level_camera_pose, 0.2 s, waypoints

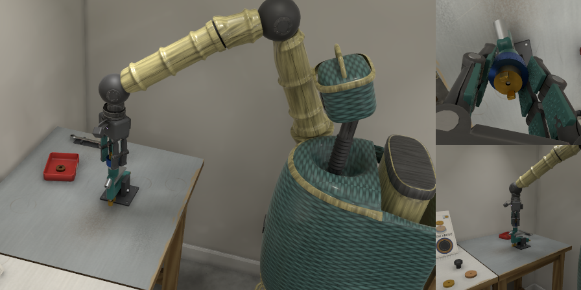R -206 846 1190, 0 100 0, -72 0 69, 39. Camera 1033, 7 54 84, 99 -13 0
R448711548500600500428500569039

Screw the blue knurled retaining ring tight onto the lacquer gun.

R448712548501600501441500581000
